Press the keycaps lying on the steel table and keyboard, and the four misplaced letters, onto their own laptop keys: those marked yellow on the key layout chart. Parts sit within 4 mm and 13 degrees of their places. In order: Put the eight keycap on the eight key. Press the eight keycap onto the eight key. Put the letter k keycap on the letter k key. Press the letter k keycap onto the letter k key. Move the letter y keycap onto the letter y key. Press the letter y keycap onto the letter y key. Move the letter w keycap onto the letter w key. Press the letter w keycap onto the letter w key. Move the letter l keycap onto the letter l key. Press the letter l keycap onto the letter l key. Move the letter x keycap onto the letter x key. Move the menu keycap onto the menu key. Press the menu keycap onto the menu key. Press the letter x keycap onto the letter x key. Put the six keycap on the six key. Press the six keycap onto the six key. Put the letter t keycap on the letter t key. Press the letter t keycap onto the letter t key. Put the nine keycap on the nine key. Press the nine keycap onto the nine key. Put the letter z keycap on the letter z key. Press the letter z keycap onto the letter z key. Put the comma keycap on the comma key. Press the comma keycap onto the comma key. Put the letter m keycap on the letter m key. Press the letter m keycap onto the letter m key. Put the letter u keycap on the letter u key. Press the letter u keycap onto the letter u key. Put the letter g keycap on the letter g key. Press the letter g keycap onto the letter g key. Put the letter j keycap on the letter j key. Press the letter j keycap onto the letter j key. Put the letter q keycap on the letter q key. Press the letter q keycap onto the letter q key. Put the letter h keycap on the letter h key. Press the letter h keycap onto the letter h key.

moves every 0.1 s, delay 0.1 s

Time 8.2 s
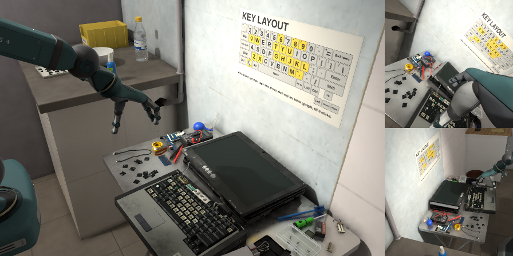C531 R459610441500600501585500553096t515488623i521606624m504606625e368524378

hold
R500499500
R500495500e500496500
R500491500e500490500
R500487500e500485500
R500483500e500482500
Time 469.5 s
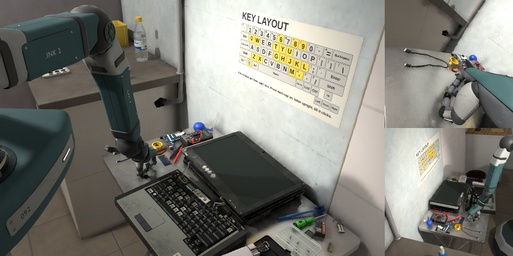C531 R458675470490599506544499590006t518531606i518560608m507544574e447539415

Rt500501499i500499499
Ri500499499m500500497
Rt500504499
Rt500502500m500500497
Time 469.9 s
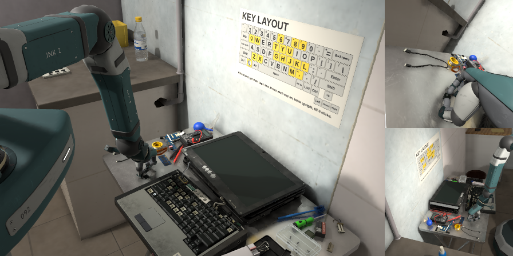C531 R458675470490599506544499590005t518531606i518558607m507544573e447539415

R500502500i500498499m500500497
hold
Ri500499500m500500498
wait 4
R500501500
R500497500
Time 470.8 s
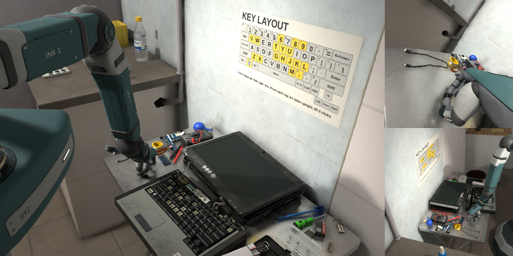C531 R458675470490599507544498590004t518532605i518558607m507544569e447539415

R500490500
R500481500t500502500i500498500m500500499
R500481499
R500490499t500504501i501496501m499500506
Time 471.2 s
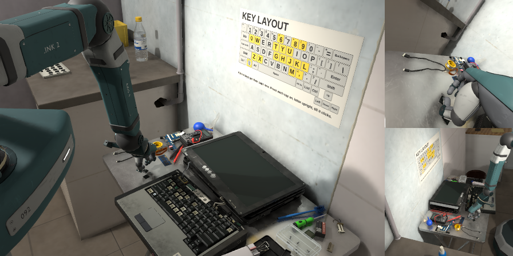C531 R458669470490599507544498590002t518533606i519557607m507544568e447535415

R500498500t500504501i501496501
Rt500504500i501495500
Rt500503500
R503499497501504502500t499489501i498515500
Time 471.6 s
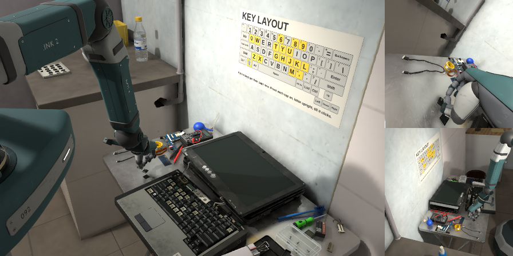C531 R458668470490599507544498590000t518537606i520552608m506543574e447532414

R510498493503511506500i498516500
R512498493504512506500
R507499496502506503500t500496499
Ri499501500
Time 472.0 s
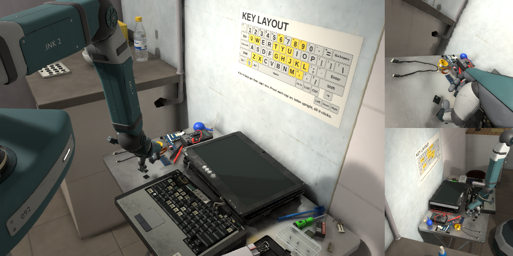C531 R462667468484598512555498584014t517527608i518567608m506544574e449532414

hold
hold
hold
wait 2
R495507502
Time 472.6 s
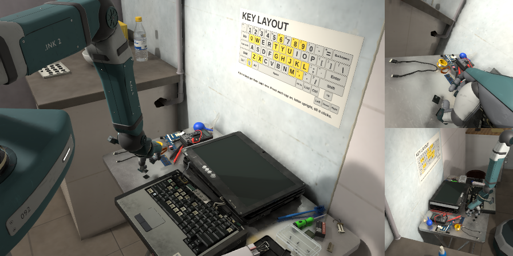C531 R462667468484598512555499583015t517526606i517568608m506544574e450532414

R490514505500498500500
R491515504500498500500
R494513503
R497510502
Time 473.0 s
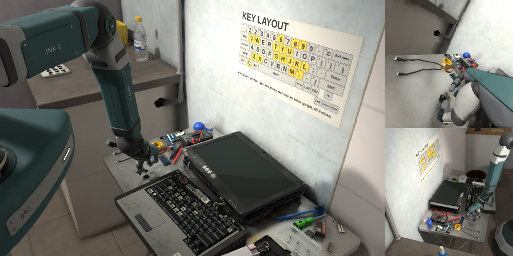C531 R459672469484598511553499585015t517526606i517568608m506544574e448536414

R498508500
hold
R500501499
hold
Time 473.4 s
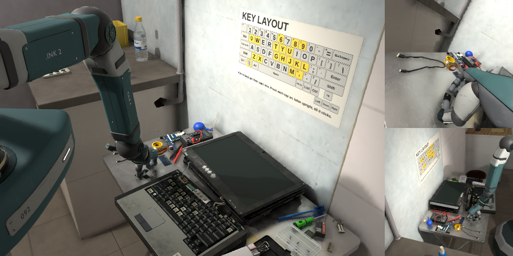C531 R458675470484598512553499585014t517526606i517568608m506544574e447540415

hold
Rt500505501i501495500
hold
Rt500504500i501495500
Rt500502500i500495500
Rt500502500i500495500
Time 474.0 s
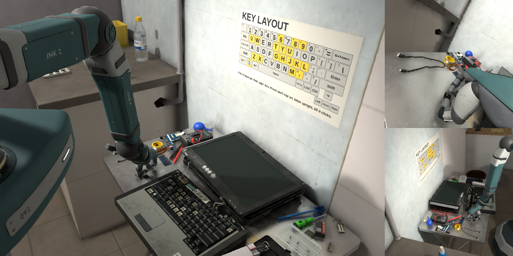C531 R458675470484598512553499585008t518530606i518563608m506544574e447540415

Ri500495500
Rt500503500i501495500
Rt500500499i501498498m500500499
Rt500501499m500500497
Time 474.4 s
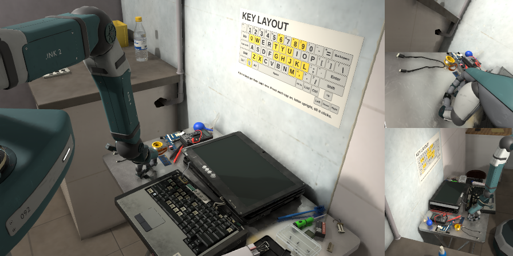C531 R458675470484598512553499585006t518531607i518560609m506544574e447540415

Ri500498498
Rm500500497
R500498500m500500497
R500493500
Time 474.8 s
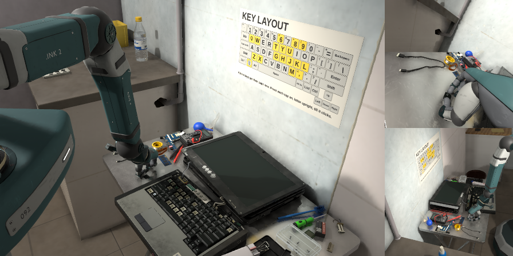C531 R458675470484598512553499585006t518531606i518560608m506544571e447540415

R500484500
R500478500
R500485500
hold
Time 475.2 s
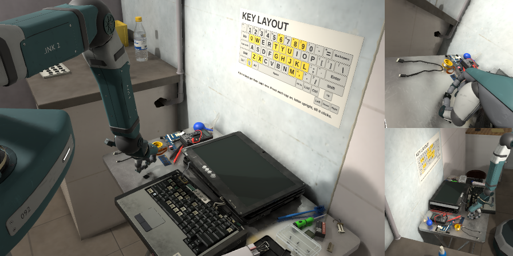C531 R458669470484598512553498585006t518531606i518560608m506544569e447534415

hold
hold
R509488488501504501500
R518478476502508502500
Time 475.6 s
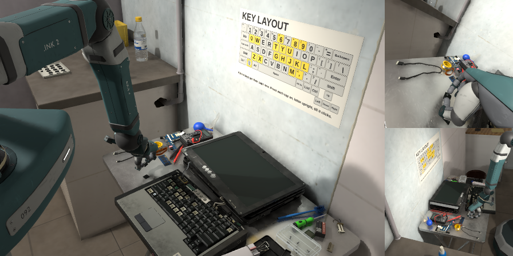C531 R458668470484598512553499585006t518531606i518560608m506544569e447533414

R525483468502511502500
R528494465502512502500
R530500464503513503500
R531502463503514503500
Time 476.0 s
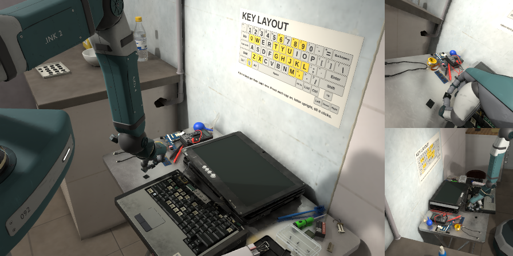C531 R468661457483597518565498576006t518531606i518560608m506544569e455525410

R530507463503514502500
R527510466502513502500
R518507479501508501500
R507503492
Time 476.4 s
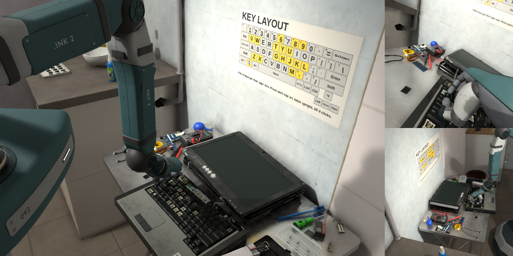C531 R480664442483595526580498560006t518531606i518560608m506544569e466527405

hold
hold
hold
hold
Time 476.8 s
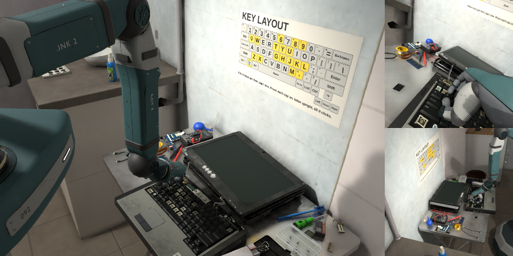C531 R482665440484595526581498559006t518531606i518560608m506544569e467528404

hold
R501503500
R502506500
R501506500
R500504500
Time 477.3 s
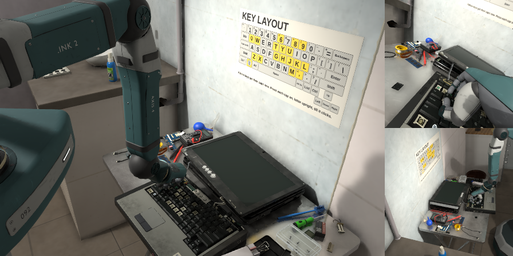C531 R482666440484595526581498559006t518531606i518560608m506544569e468530404

R500502500
hold
hold
R499500499
R498500499
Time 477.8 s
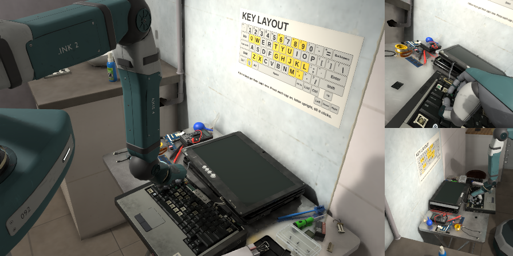C531 R482667440484595526581498559006t518531606i518560608m506544569e468531405

hold
hold
hold
Ri500499500
Rt499500500i500499500
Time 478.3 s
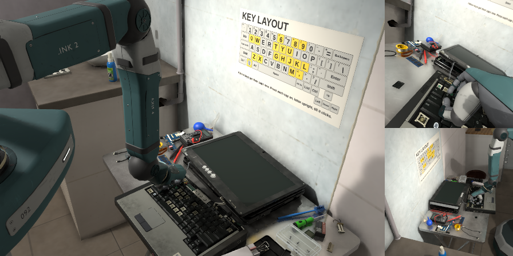C531 R482667440484595526581498559006t518531606i518560608m506544569e468531405

Rt500498500i500502500
Rt500495501i500505499
Rt500493501i499508500m500500501
Rt499495500i499506500m500500502
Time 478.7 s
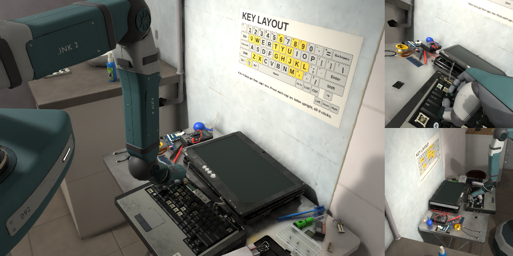C531 R482667440484595526581498559010t518528607i518563608m506544569e468531405

Rt499497500m500500504
Rm500500504
Rt500499500
hold
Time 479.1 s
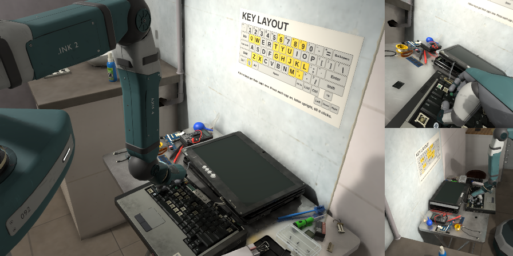C531 R482667440484595526581498559016t517524607i517568608m506543573e468531405

R500498500
R499494499499500501500
R496493498498501503500t500501500
R491496495496503506500t500502500
R491499495495503507500
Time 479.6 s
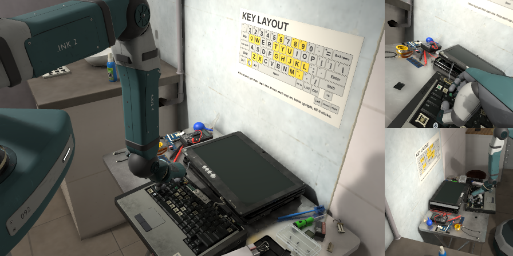C531 R481665440482595525581500558017t517524607i517568608m506543574e467528405

hold
hold
hold
hold
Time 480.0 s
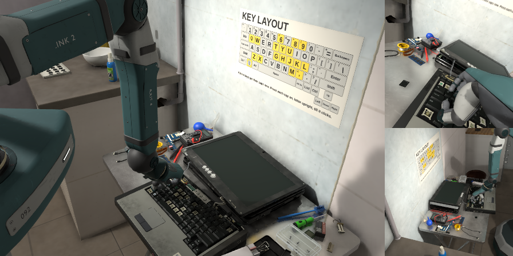C531 R478665438477595521583508556015t517526607i517568608m506543574e466526405

hold
R498503499
R496506499
R497505499
R499503499
R500502500
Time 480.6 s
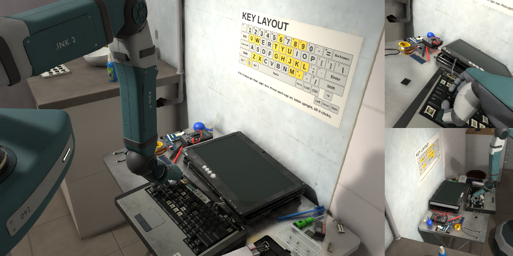C531 R477667438477595521583508556015t517526607i517568608m506543574e466528405

hold
R499501500
hold
R500501500
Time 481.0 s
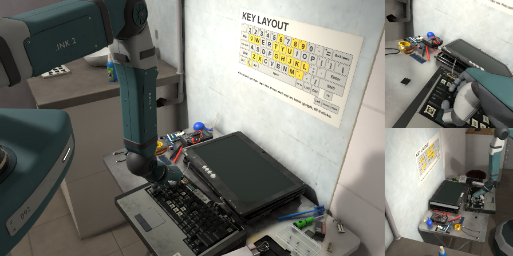C531 R477667438477595521583508556015t517526607i517568608m506543574e466528405

hold
hold
R499499500
R500497500
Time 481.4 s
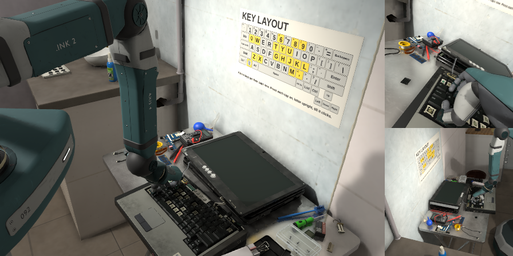C531 R478667438477595521583508556015t517526607i517568608m506543574e466528405

R502494501
R504494501
R503496501
hold
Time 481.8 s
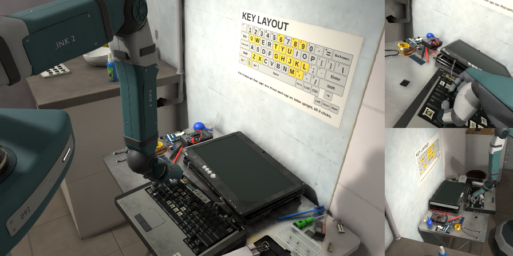C531 R478666438477595521583508556015t517526607i517568608m506543574e466526405

hold
hold
hold
R490494512501496498500
R480490525503491497500
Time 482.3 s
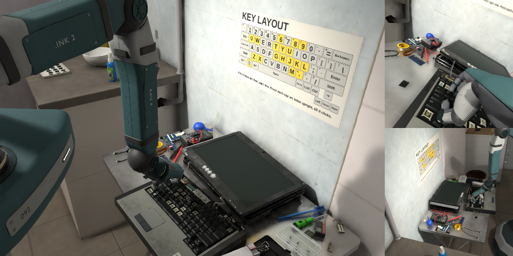C531 R479665439477595521583508556015t517526607i517568608m506543574e466526405

R475493531503489496500
R474500532503489497500
R475510531503490497500
R478515527503491497500
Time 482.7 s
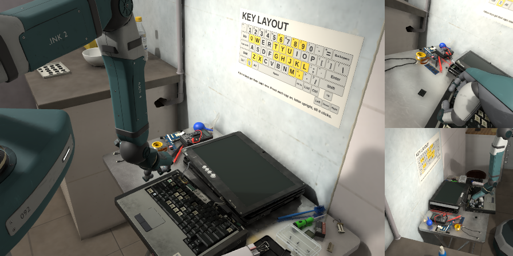C531 R469663451479595521574501568015t517526607i517568608m506543574e458526409

R486511516
hold
hold
hold
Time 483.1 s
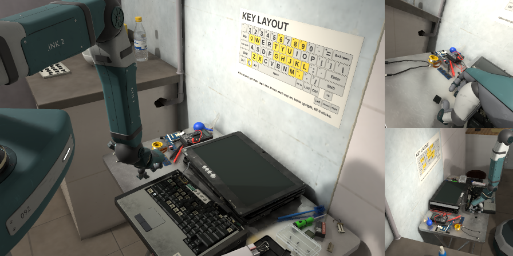C531 R463667459479595522568498574015t517526607i517568608m506543574e453531412

R499500500500500500500
hold
R500500500
hold
hold
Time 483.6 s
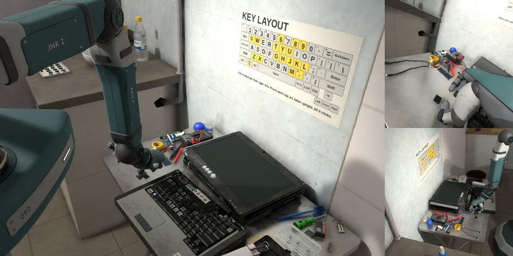C531 R463667459479595522568498574015t517526607i517568608m506543574e453531412

R497507503500499500500
R493514506500498500500
R493515505500498500500
R496513504
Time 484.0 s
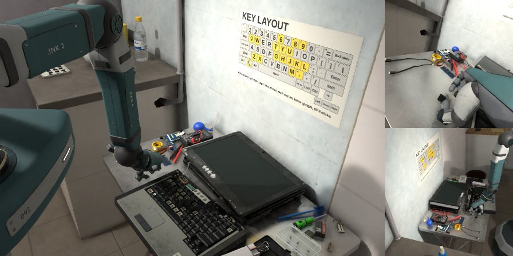C531 R461671460479595522566498575015t517526607i517568608m506543574e452535413

R498510502
R499507500
R500503500
hold
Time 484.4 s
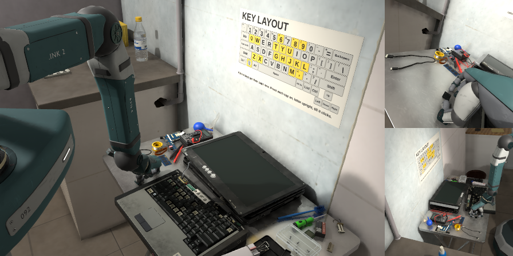C531 R460675461479595522566498575015t517526606i517568608m506543574e451539414

hold
Rt500504500i500495500
hold
Ri501495500
Rt500503501i501494500
hold
